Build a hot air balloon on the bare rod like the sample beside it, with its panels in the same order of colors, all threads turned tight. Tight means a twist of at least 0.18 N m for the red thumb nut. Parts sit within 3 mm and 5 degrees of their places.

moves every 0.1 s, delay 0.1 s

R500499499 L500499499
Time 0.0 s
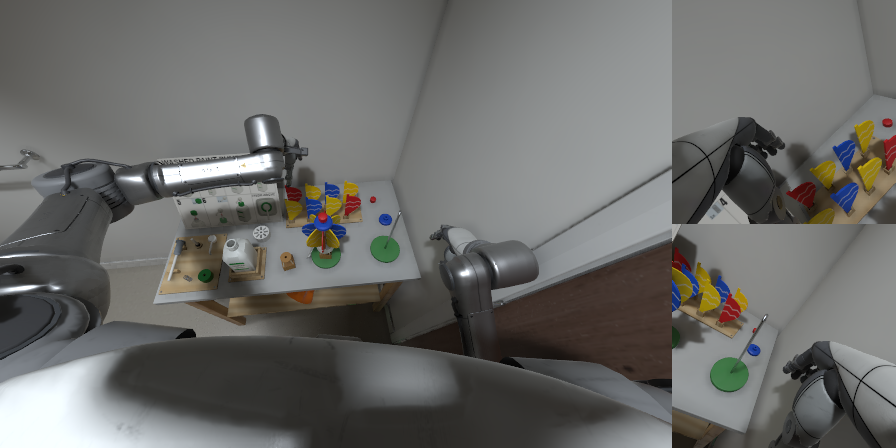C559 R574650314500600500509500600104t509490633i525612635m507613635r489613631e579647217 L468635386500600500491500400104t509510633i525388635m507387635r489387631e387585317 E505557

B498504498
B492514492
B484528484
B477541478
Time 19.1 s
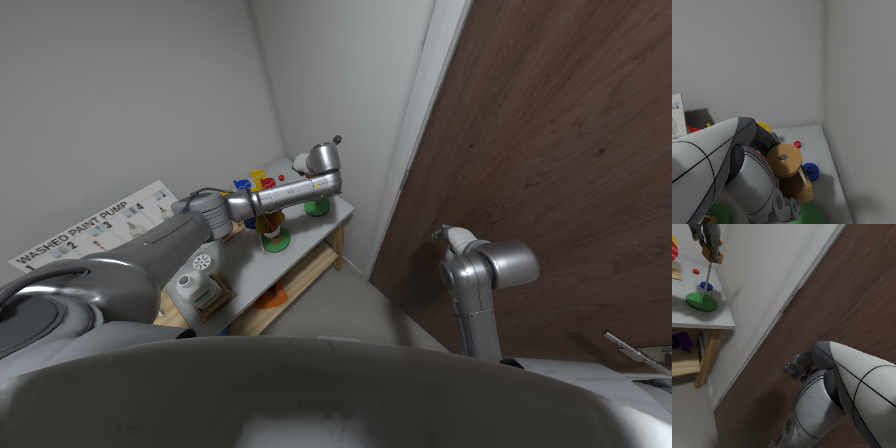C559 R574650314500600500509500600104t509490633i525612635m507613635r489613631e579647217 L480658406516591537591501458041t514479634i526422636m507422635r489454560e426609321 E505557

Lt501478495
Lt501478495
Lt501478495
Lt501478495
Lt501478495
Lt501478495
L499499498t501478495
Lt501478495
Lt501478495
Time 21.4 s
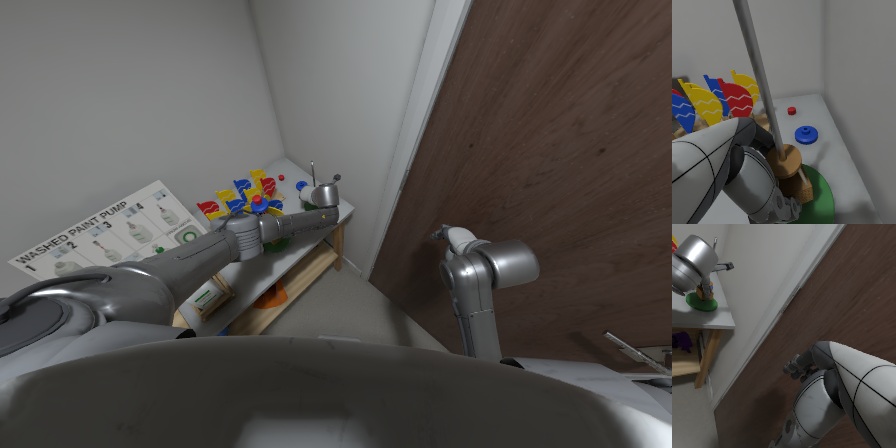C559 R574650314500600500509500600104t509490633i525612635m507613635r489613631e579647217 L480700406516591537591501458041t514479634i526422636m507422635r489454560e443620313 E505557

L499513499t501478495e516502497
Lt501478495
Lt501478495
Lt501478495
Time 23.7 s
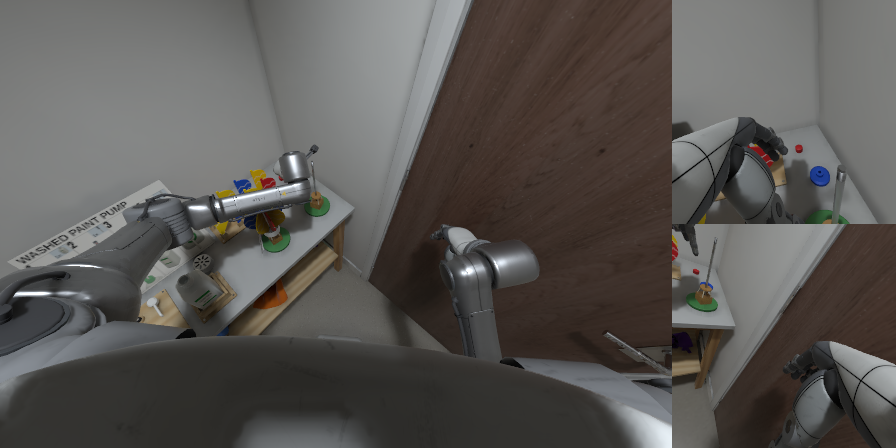C559 R574650314500600500509500600104t509490633i525612635m507613635r489613631e579647217 L463658403524591533580501440081t511498633i526401635m507400635r489457571e406607315 E505557

L439480481499517500500e433471469
L437486474500518500500e432467461
L437491471500519500500
L439494469500520500500
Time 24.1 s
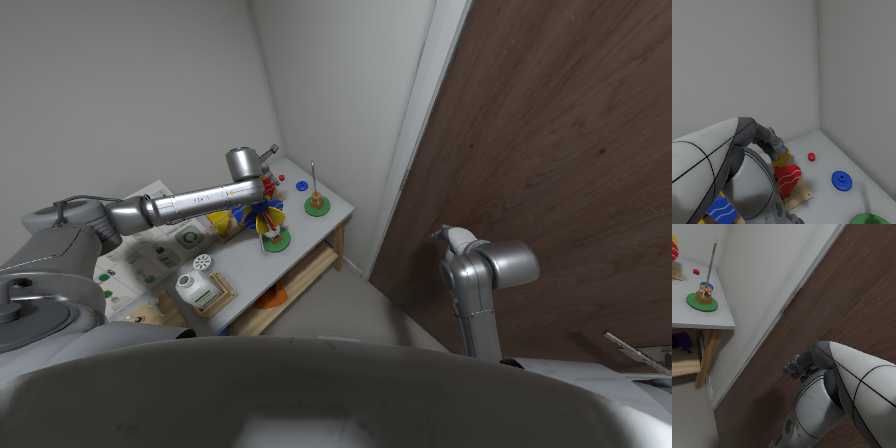C559 R574649314500600500509500600104t509490633i525612635m507613635r489613631e579647217 L439651396530592526563501422081t511498633i526401635m507400636r489457571e380595304 E505557

L440495468499521500500
L440497466499521500500e458451455
L440499466500521500500
L441501465500521500500
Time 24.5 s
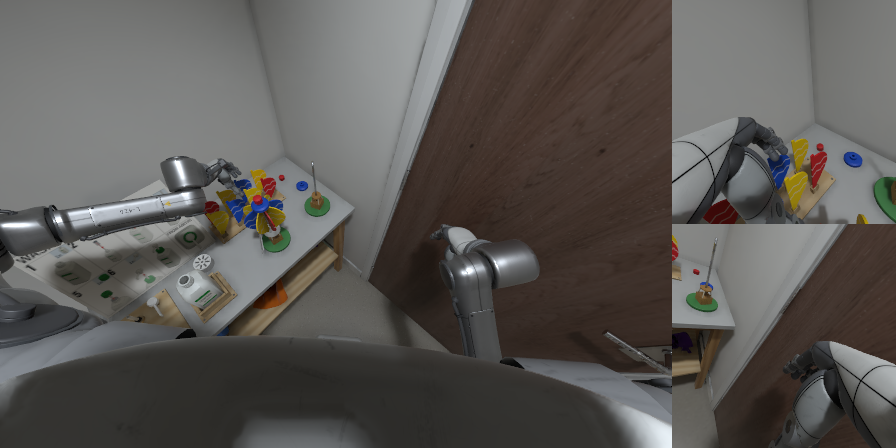C559 R574649314500600500509500600104t509490633i525612635m507613635r489613631e580647217 L415650383536592515538501407081t511498633i526401635m507400636r489457571e359578285 E505557

L441502464499521500500
L442504463499520500500
L443507462500520500500
L445510460500519500500
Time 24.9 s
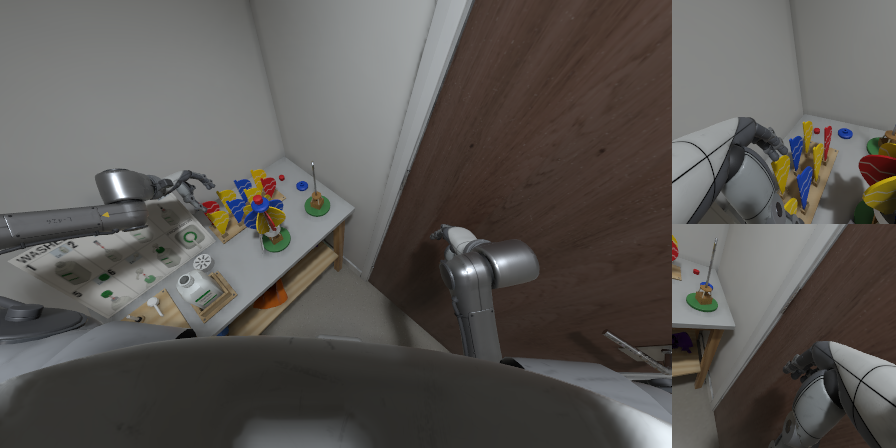C559 R574649314500600500509500600104t509490633i525612635m507613635r489613631e580647217 L391651369538592504509501400081t511498633i526401635m507400636r489457571e350560272 E505557

L449513459500518500500
L456520457499517500500
L468528458499516501500
L485536462499515501500
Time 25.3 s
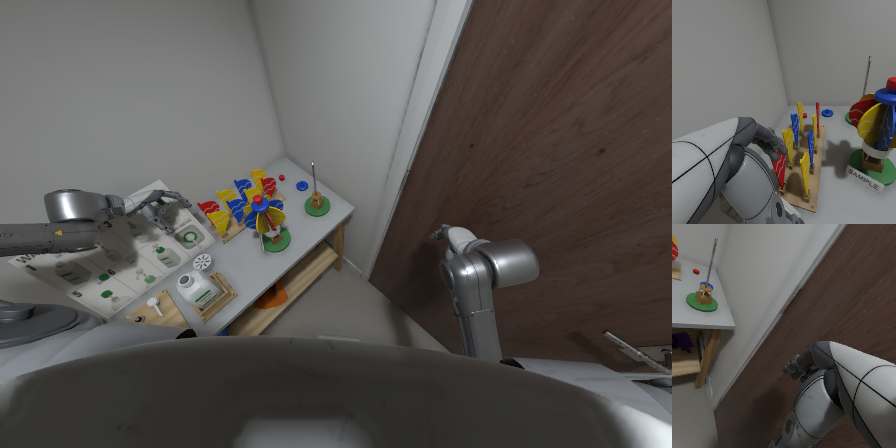C559 R574649314500600500509500600104t509490633i525612635m507613635r489613631e580647217 L371658353538592495484501401081t511498633i526401635m507400636r489457571e349551269 E505557

L499544466499514500500
L508553470499513500500
L510557475500511501500
L508556483500509501500
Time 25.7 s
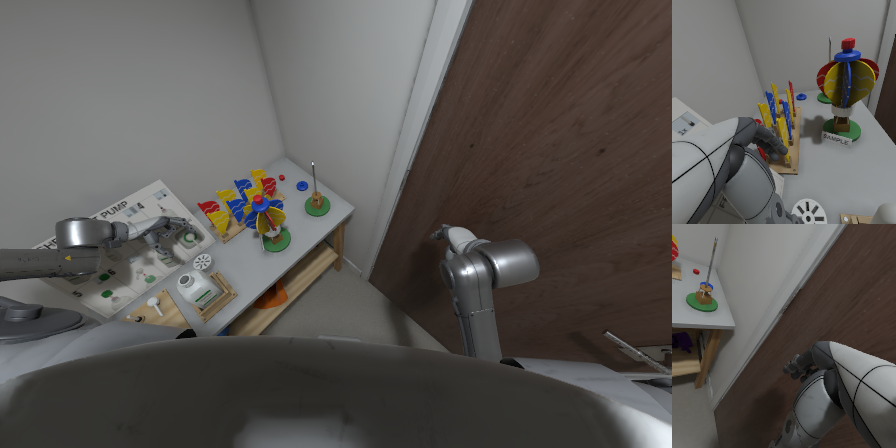C559 R575649314500600500509500600104t509490633i525612635m507613635r489613631e580647218 L370674341536592488467500406081t511498633i526401635m507400636r489457571e350562270 E505557

L505549490500506500500
L503538495500503500500
L502526498
L501512499
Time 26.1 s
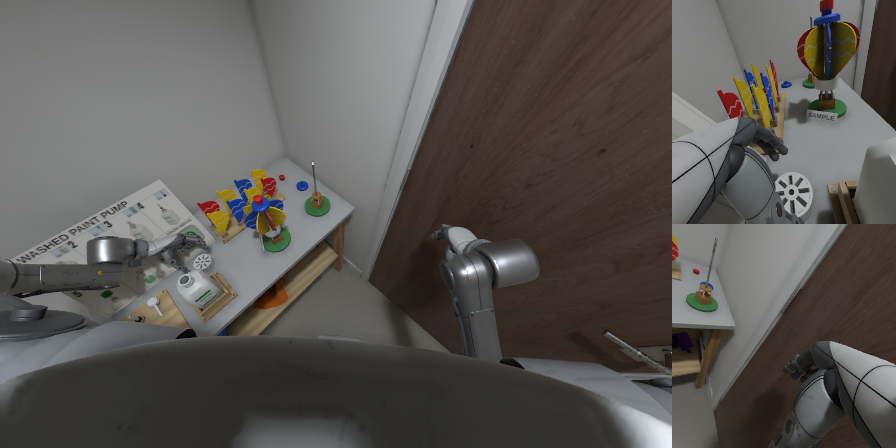C559 R575649314500600500509500600104t509490633i525612635m507613635r489613631e580647217 L372695336535592484458500409081t511498633i526401635m507400636r489457571e354580273 E505557

hold
hold
hold
hold
hold
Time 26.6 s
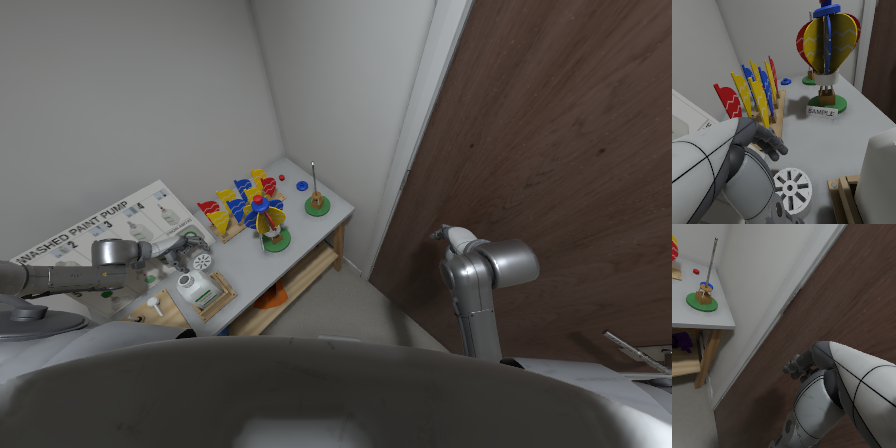C559 R574649314500600500509500600104t509490633i525612635m507613635r489613631e580647217 L372698336535592484458500409081t511498633i526401635m507400636r489457571e355583273 E505557

hold
L502498499
hold
L501499499
hold
L501503500
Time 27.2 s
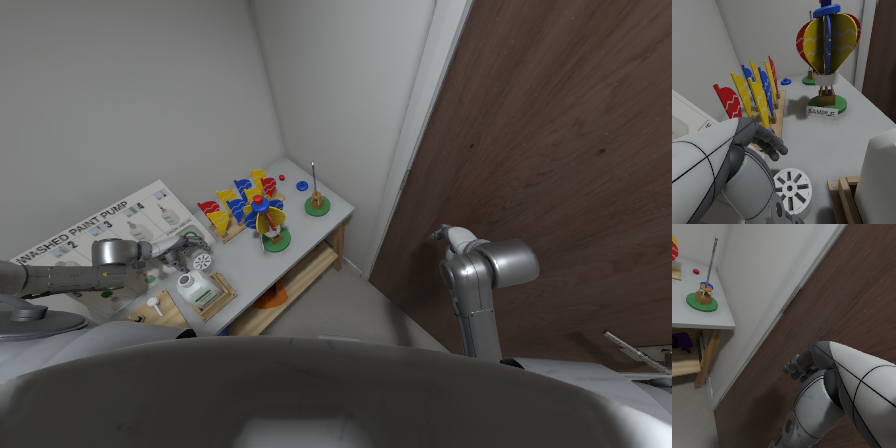C559 R574649314500600500509500600104t509490633i525612635m507613635r489613631e580647218 L372698336535593484458500409081t511498633i526401635m507400636r489457571e355583273 E505557

L501511501500500501500
L500519502
L500522501
L501519500
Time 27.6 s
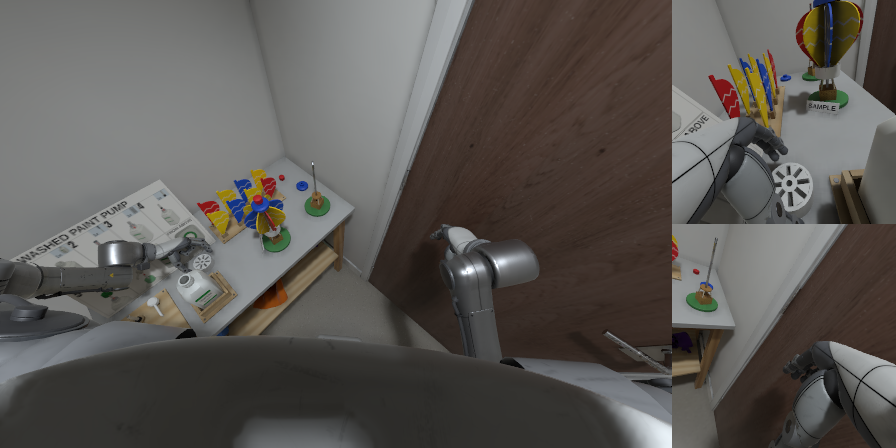C559 R574649314500600500509500600104t509490633i525612635m507613635r489613631e580647218 L372704337534593484458500409081t511498633i526401635m507400636r489457571e357587275 E505557

L502510499
L501502499
hold
hold
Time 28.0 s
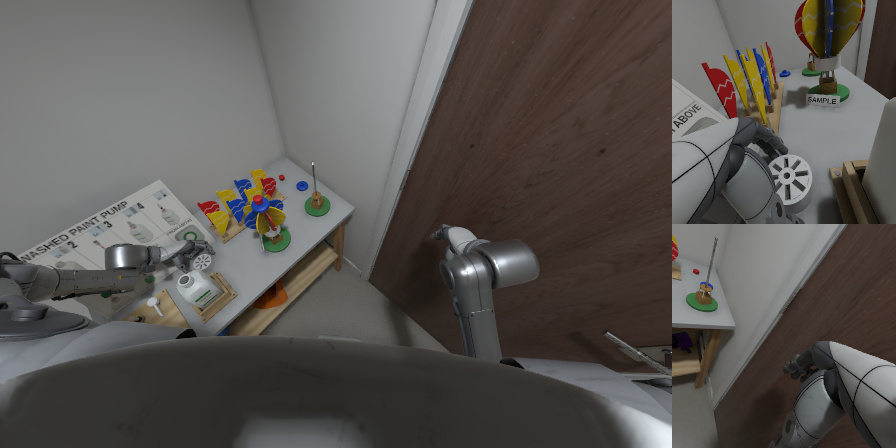C559 R575649314500600500509500600104t509490633i525612635m507613635r489613631e580647217 L372708337534593484458500409081t511498633i526401635m507400636r489457571e360593276 E505557

Lt501495501i500505501m500503500
Lt501493501i500507501m500505500
Lt501494500
Li500504500m500505500
Lt500497500i500503500m500505500
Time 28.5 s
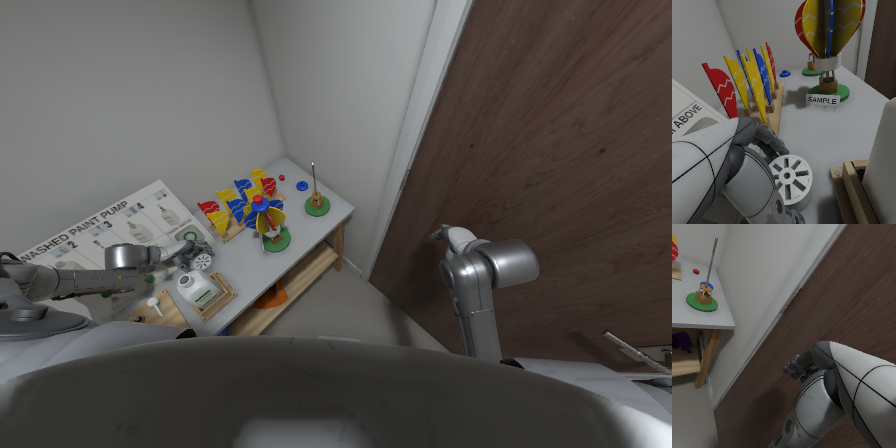C559 R574649314500600500509500600104t509490633i525612635m507613635r489613631e580647217 L372708337534593484458500409070t512492634i526407636m507404636r489457571e360592276 E505557

Lt501496500i500504500m500505500
Lt501495500i500504500m500505500
Li500504500m500505500
Lt500501500i500499500m500505500
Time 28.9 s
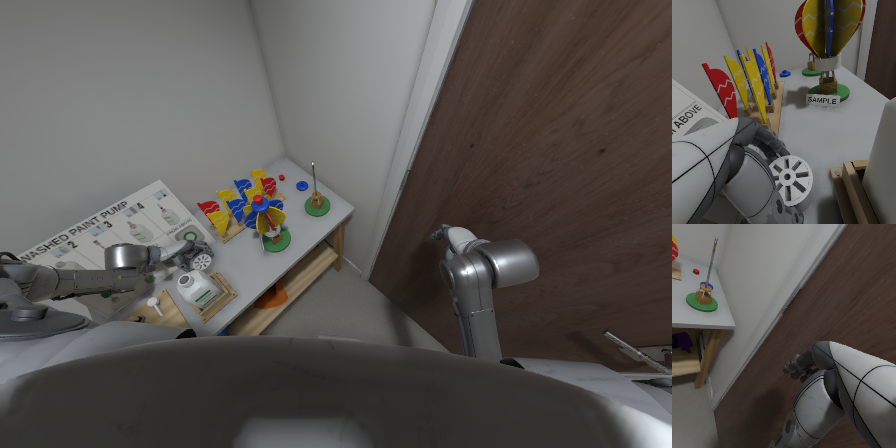C559 R574649314500600500509500600104t509490633i525612635m507613635r489613631e580647217 L372708337534593484458500409062t512489634i526410636m507410636r489457571e360592276 E505557

Lt500494500i499502500m500502500
Lt501485499i499506499m499505499r500500497
Lt502476497i499511499m499509498
Lt501477497r500500497
Lt501477497i499512499m500512498r500500497
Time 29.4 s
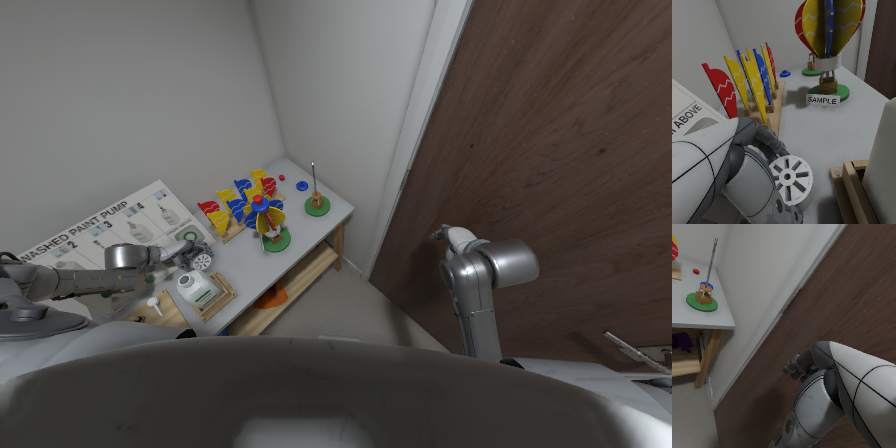C559 R574649314500600500509500600104t509490633i525612635m507613635r489613631e580647217 L372708337534593484458500409059t512487634i526411636m507412636r489457569e360592276 E505557

L501497499t501477497r500500497
L501496499t501477497r500500497
L500492499t501477497r500499497
L501485499t501477496m500511497r500499497
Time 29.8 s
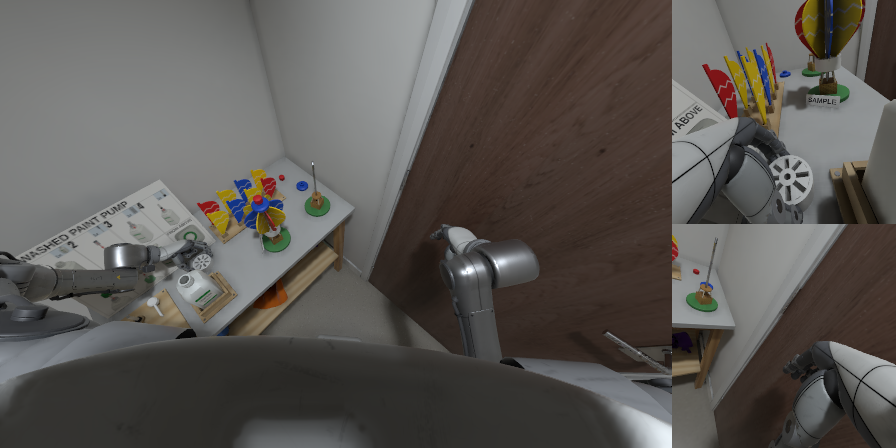C559 R574649314500600500509500600104t509490633i525612635m507613635r489613631e580647217 L372707337534593484458500409058t512487634i526412636m507412636r489457565e360592275 E505557

L502474499t501477496r500499497
L502461500500498500500t501477496
L504448501500495500500t501477497r500499498
L508437503500492500500t501477497
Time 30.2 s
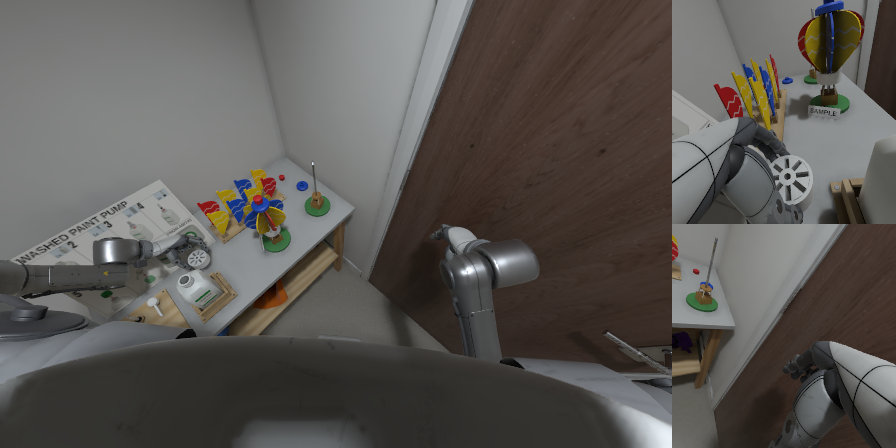C559 R575649314500600500509500600104t509490633i525612635m507613635r489613631e580647217 L372698337534593485459500409058t513486634i526412636m507412635r489455562e355583273 E505557

L512431505500490500500t501477497r500498499
L514429507500489499500t501477497
L515430508500488499500t501477497
L517430508500486499500t501477497
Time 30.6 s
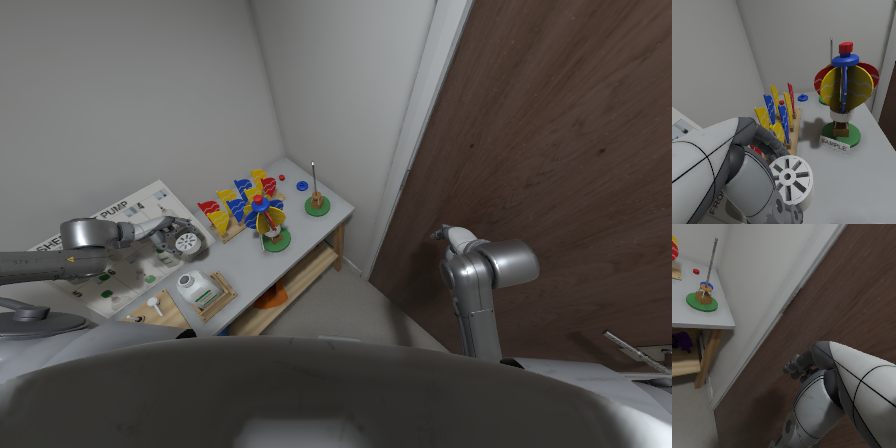C559 R575649314500600500509500600104t509490633i525612635m507613635r489613631e580647218 L376672340535593489472500404058t512487634i526412636m507412635r489454560e349559266 E505557

L518435509501486499500t501477497
L521447509500488499500t500477497
L522458509500490499500t500477497
L525461513500490500500t500477497
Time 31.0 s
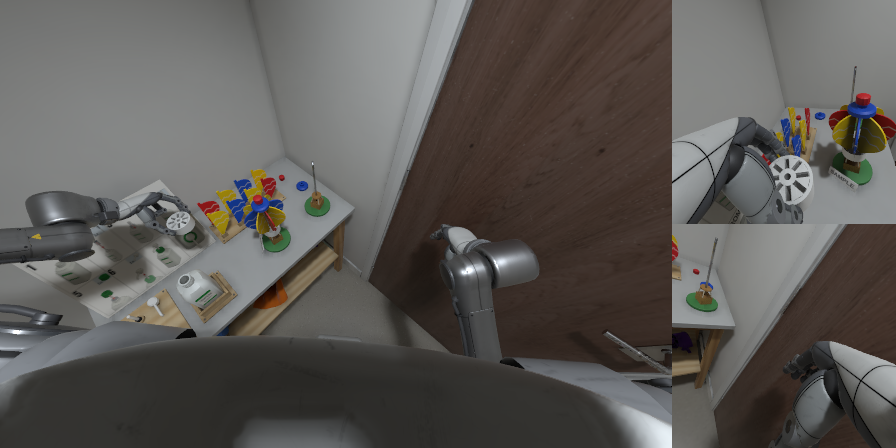C559 R574650314500600500509500600104t509490633i525612635m507613635r489613631e580647218 L384644345537593496492499400058t512487634i526412636m507412635r489453560e347541257 E505557

L533460520501487500500t500477497
L544458528501484500500t500477496e498519501
L552464532501482499500t500477496e499539513
L556472535501482500500t500477496e502557528
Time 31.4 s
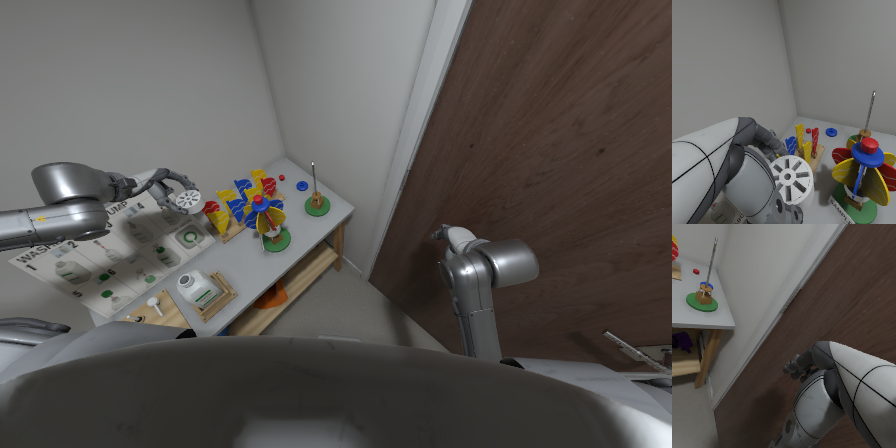C559 R574649314500600500509500600104t509490633i525612635m507613635r489613631e580647218 L396631352537593503509499400058t512487634i526412636m507412635r489453560e347544254 E505557

L558482536501483500500t500477497
L559488537501483500500t500477497
L560493537500483500500t500477497
L561496537500483500500t500477497m500511498
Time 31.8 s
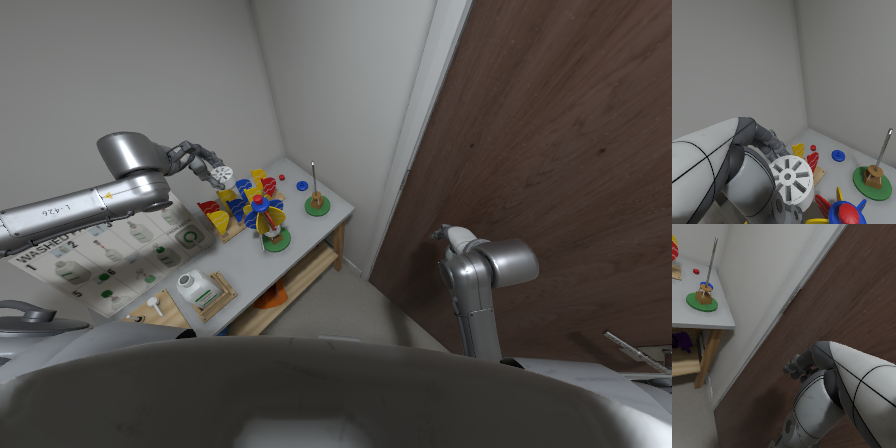C559 R574649314500600500509500600104t509490633i525612635m507613635r489613631e580647218 L418622367536593512533500406058t512487634i526412636m507412635r489453560e350570269 E505557

L562498537500483501500t500477496
L562499537500484501500t500477496e561539570
L562499537500485501500t500477497e565528565
L560499537501486500500t500477497e569520559
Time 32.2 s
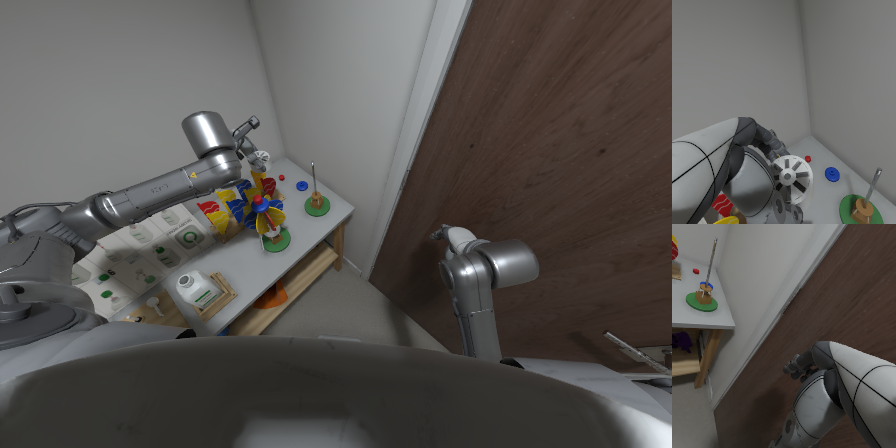C559 R574650314500600500509500600104t509490633i525612635m507613635r489613631e579647217 L446621384531593521557499418058t513486634i526412636m507412635r489453560e372592297 E505557

L560500536501486500500t500477497e571514553
L557501535501488501500t500477497e570507545
L551504531500490501500t500477497e563502535
L541510526500492500500t500477496e552502524
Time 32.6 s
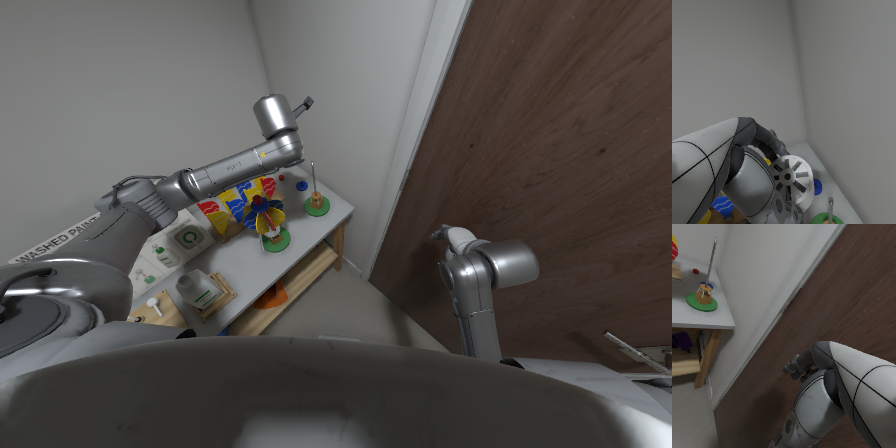C559 R574650314500600500509500600104t509490633i525612635m507613635r489613631e579647217 L470621399527593526571500429058t512487634i526412636m507412635r489453560e400598318 E505557

L527522517501493500500t500477496e537507511
L514531509501495500500t500477496e524512502
L503533503t499477497e511513496
L498528500t499477497e504512494
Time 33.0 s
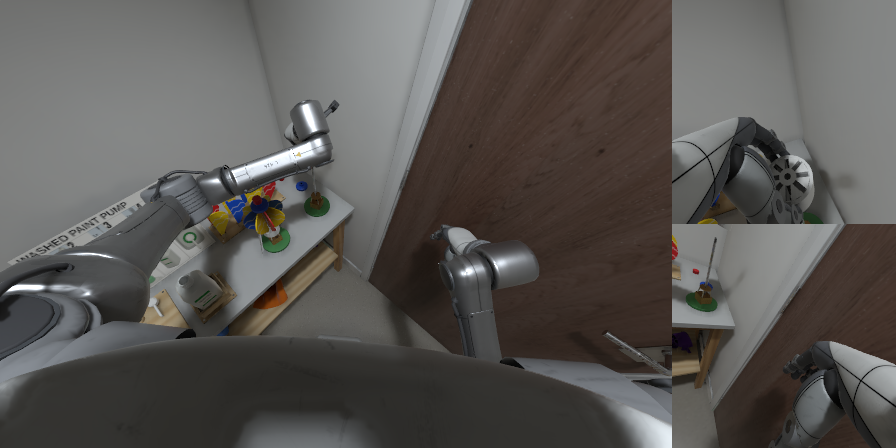C559 R574650314500600500509500600104t509490633i525612635m507613635r489613631e579647217 L481630406524593529577500436058t513486634i526412636m507412635r489453560e416600324 E505557

L497517499t499477497e501507496
Lt499477496e501502499
Lt499477496
Lt499477496
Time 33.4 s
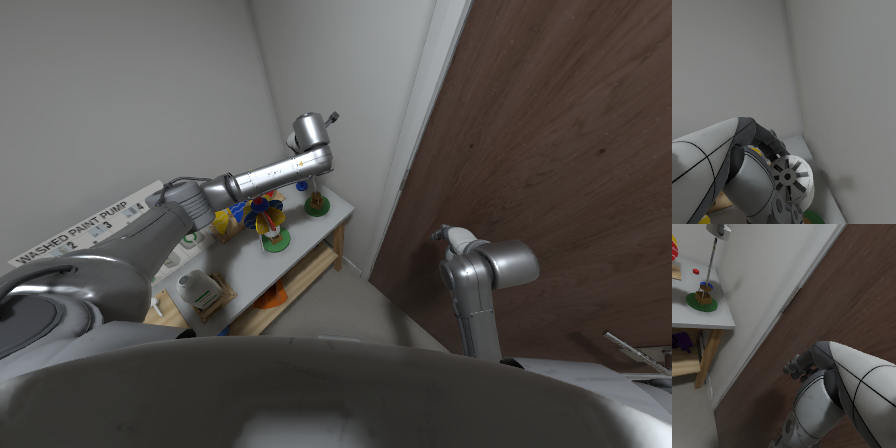C559 R574650314500600500509500600104t509490633i525612635m507613635r489613631e579647217 L481637406524593529577500436058t512487634i526412636m507412635r489453560e417603323 E505557

Lt499477497
Lt499477497
Lt499477496
L498499498t499477496
Lt499477496
Lt499477496
Lt499477497
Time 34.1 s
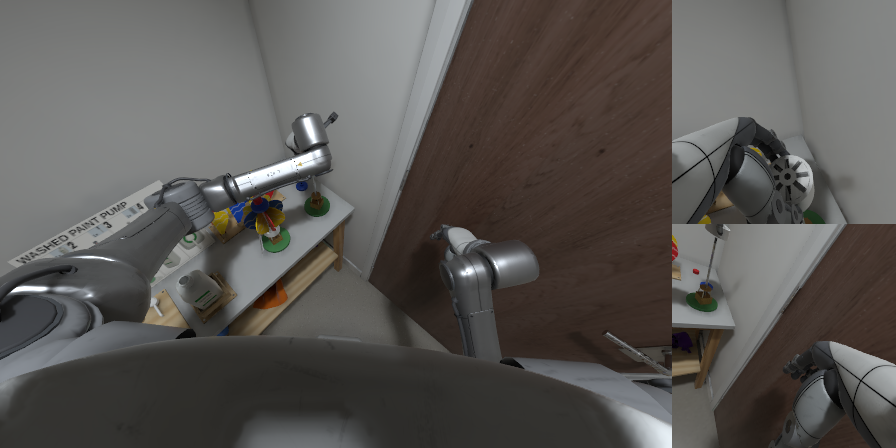C559 R574650314500600500509500600104t509490633i525612635m507613635r489613631e579647217 L480637406524593529577500436058t513486634i526412636m507412635r489453560e417604322 E505557

Lt499477497
L500501499500499500500t499477496
L500503500t499477496
L500504500t499477496
L499504500t499477496
